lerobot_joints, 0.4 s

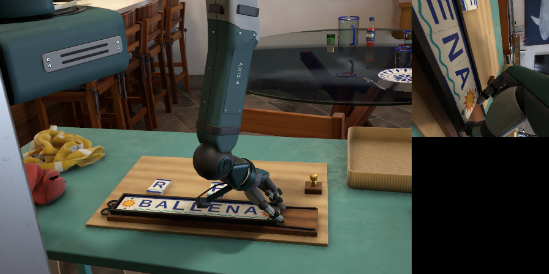R joints 12 94 102 -66 -51, 482 -106 39, 27 -54 -80, 89 45 0, 20, tips 14 21 124, 15 70 125, 6 43 68. Torso joints 943. Base. Camera -256 -573 590, 68 62 -39, 65 -76 -7
{"j1.pos": 11.9, "j2.pos": 93.9, "j3.pos": 101.9, "j4.pos": -66.2, "j5.pos": -51.4, "grip.pos": 21, "thumb_x.pos": 13.9, "thumb_y.pos": 21.5, "thumb_z.pos": 123.5, "index_x.pos": 15.0, "index_y.pos": 70.2, "index_z.pos": 124.8, "middle_x.pos": 6.0, "middle_y.pos": 43.4, "middle_z.pos": 67.8, "t1.pos": 943.0, "forward.pos": 0.0, "left.pos": 0.0, "turn_left.pos": 0.0}

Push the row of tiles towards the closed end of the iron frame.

{"j1.pos": 11.2, "j2.pos": 93.9, "j3.pos": 102.4, "j4.pos": -66.2, "j5.pos": -50.6, "grip.pos": 15, "thumb_x.pos": 15.1, "thumb_y.pos": 25.8, "thumb_z.pos": 123.4, "index_x.pos": 15.8, "index_y.pos": 66.4, "index_z.pos": 124.9, "middle_x.pos": 6.0, "middle_y.pos": 44.4, "middle_z.pos": 66.8, "t1.pos": 942.8, "forward.pos": 0.1, "left.pos": 0.0, "turn_left.pos": 0.0}
